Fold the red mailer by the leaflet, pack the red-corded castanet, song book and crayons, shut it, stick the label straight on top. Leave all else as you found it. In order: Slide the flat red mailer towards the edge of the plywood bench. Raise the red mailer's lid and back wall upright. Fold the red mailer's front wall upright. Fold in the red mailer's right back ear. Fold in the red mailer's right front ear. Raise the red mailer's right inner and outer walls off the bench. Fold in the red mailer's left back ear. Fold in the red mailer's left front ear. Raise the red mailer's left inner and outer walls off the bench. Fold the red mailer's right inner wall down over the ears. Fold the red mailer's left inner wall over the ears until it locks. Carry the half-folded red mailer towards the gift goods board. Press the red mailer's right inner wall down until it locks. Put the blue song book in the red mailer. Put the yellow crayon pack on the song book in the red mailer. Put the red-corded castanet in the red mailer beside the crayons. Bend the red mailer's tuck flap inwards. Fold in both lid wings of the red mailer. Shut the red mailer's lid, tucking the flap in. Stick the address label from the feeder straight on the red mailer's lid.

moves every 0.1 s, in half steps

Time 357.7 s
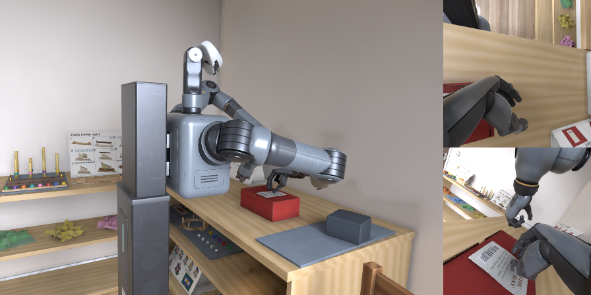C508 R558591576462590520442460571012t516534622i525562625m506562624r487540567e581542467 L530577608514538592545415528038t517480624i526426625m506426625r487460567e482485602

R471514480496502501500t501486503 L503500601502522499500t500503500i500497500m500497500e427528541
R471516480t501486503 L505500594501520502500t500501500i500499500m500499500e433526533
R471516480498502501500t501486503 L505498572501516502500t500502500i500498500m500498500e452520521
R470516482498502501500 L504500547502512499500
R469516480498502499500t502487503 L503500522
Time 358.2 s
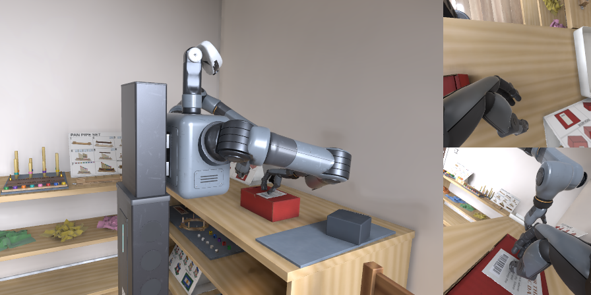C508 R551591572463591520443461573014t516531623i525562625m506562624r487540567e582541462 L531577627528537589549415520043t517483624i526424625m506423625r487460567e467490610

R471516480496502501500
R471518480496502501500 L501500502
R471518481498502501500t503488502
R474518483498502501500
R479518487
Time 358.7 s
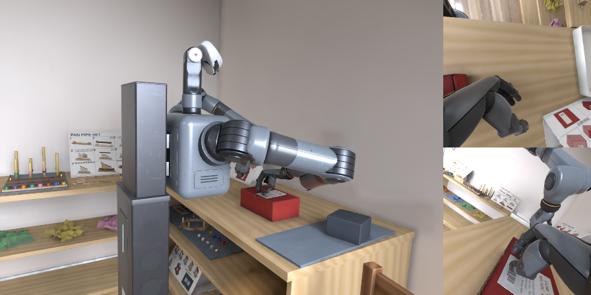C508 R545591568465591521445462574014t516532623i525562625m506562624r487540567e583540457 L531577628528537589549415520043t517483624i526423625m506423625r487460567e466491610

R487516491t503487503
hold
R494510495t504487503
R496500495
R503486491
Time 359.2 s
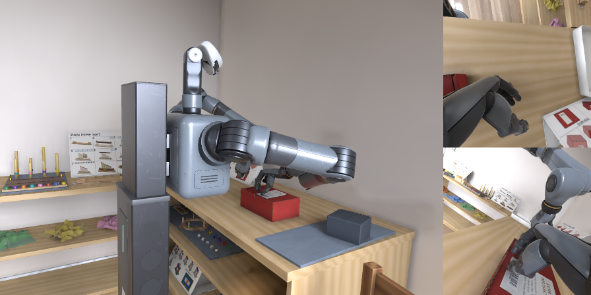C508 R544590567464591520445462574020t519526626i525562625m506562624r487540567e583539457 L531577628528537589549415520043t517483624i526423625m506423625r487460567e466491610

R516470483498502501500t501490501
R535458464t499499499
R551454447498504501500t497509498
R565458430498506499500t497511498
R574460421498506499500t498509498
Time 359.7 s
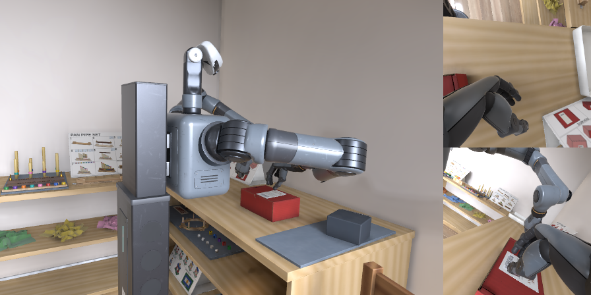C508 R557580554466592520447464577018t517528624i525562625m506562624r487540567e584532444 L531577628528537589549415520043t517483624i526423625m506423625r487460567e466491610

R574462421498504501500
R568466427498504501500
R550474445 L500500500
R533482463498502499500
R516492483
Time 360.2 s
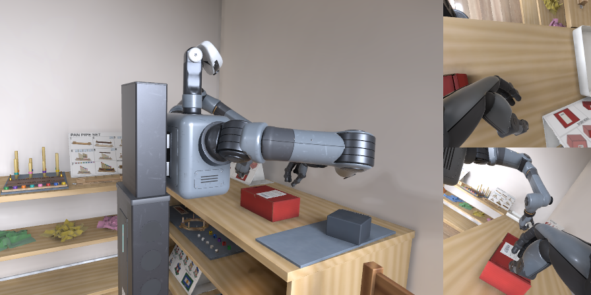C508 R570573540467592520450465579015t517531623i525562625m506562624r487540567e581526429 L531577628528537589549415520043t517483624i526423625m506423625r487460567e466491610

hold
R500500500
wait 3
L499498498
L498498499
hold
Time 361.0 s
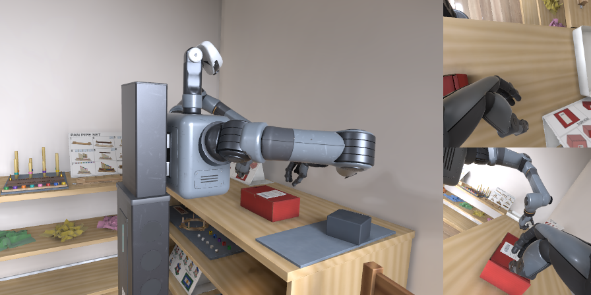C508 R571572539467593519450466579015t517531623i525562625m506562624r487540567e581525429 L531577628528537589549415520043t517483624i526423625m506423625r487460567e466490610

hold
hold
R501498496t500499500i500501500m500501500 L497498505500506500500t500501500i500499500
R502496491t500497500i500503500m500503500 L494496514500514500500t500502500m500499500e467508508
R499494484m500503500 L487494525498524501500t500503500i500497500m500497500e437518513
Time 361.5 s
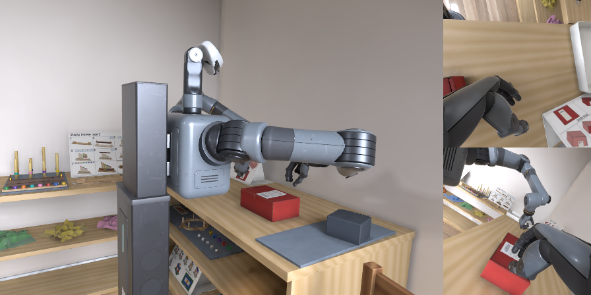C508 R571572538467593519450466579018t517530623i525564625m506564624r487540567e581525428 L530576630534537587550415516045t517484624i526423625m506423625r487460567e463491610

R497492478t500497500 L482490537498532501500t500502500i500499500m500498500e414524511
R498490473t500496500i500504500m500504500 L478488544500538500500t500504500i500496500m500496500
R502490470t500497500i500502500m500502500 L478486546502542499500t500502500i500498500m500499500
R502490470t500494500i501506500m500506500 L478488546500544500500t500506500i501494500m500494500
R502490470t500498500i500502500m500502500 L478488551500544500500t500502500i500498500m500499500
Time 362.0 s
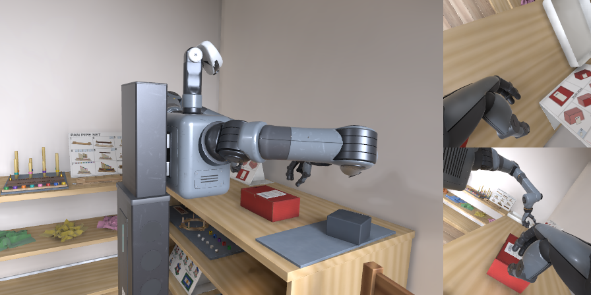C508 R572569530468593520450466579029t517524623i526569625m506569625r487540567e578523422 L526573641563537568553415498055t517489624i527418625m506417625r487460567e437498610

R500488471t500494500i501506500m500506500 L478488551500544500500t500506500i501494500m500494500
R500488471t500498500i500502500m500502500 L478488551500544500500t500502500i500498500m500498500
R502490470t500493500i501507500m500507500 L481488548500542500500t500507500i501494500m500493500
R502490470t500498500i500502500m500502500 L484490543500538500500t500503500i500497500m500497500
R502490472t500493500i501506500m500506500 L489492533500530500500t500505500i500496500m500495500
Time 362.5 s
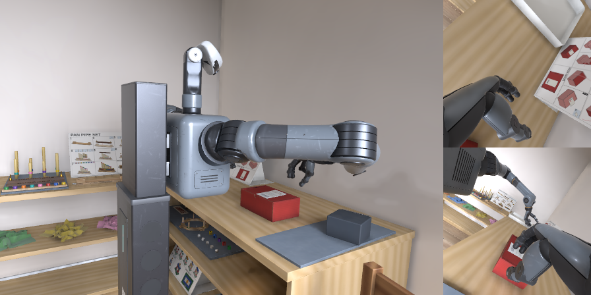C508 R572567523468593519450466579040t517519623i526575625m506575625r487540567e575520415 L522570652582537543549415480066t517495624i527412625m506412625r487460567e417506603

R501492475t500498500i500501500m500501500 L492494521502520499500
R502494480t500495500i500505500m500505500 L495498510
R502496487
L500500500
hold
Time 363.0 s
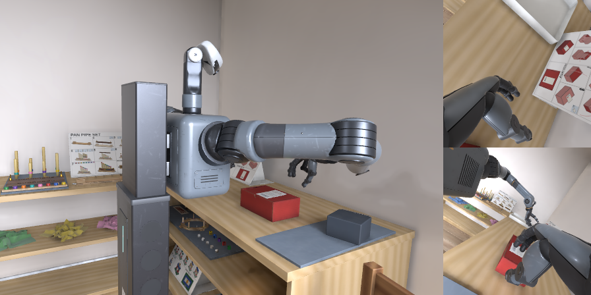C508 R572565519468593519450466579050t516514623i527580625m506581625r487540567e573518412 L521569654586536536546415475071t516497624i527410625m506409625r487460567e414507602

hold
hold
hold
hold
hold
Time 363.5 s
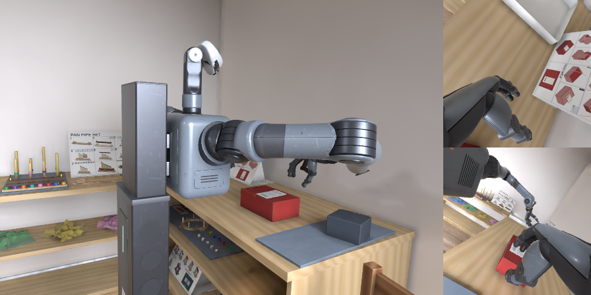C508 R572565519467593519450466579051t516514623i527581625m506581625r487540567e573518412 L521569655586536536546415475071t516497624i527410625m506409625r487460567e414507602

hold
hold
hold
hold
hold
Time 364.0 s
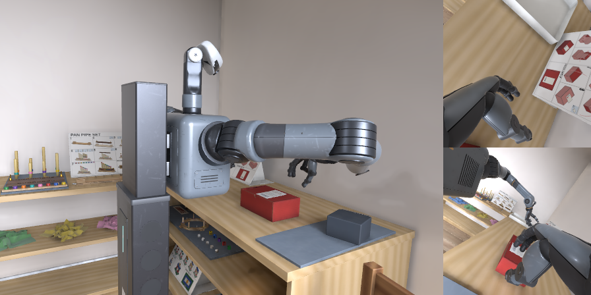C508 R572565519467593519450466579051t516514623i527581625m506581625r487540567e573518412 L521569655586536536546415475071t516497624i527410625m506409625r487460567e414507602

done
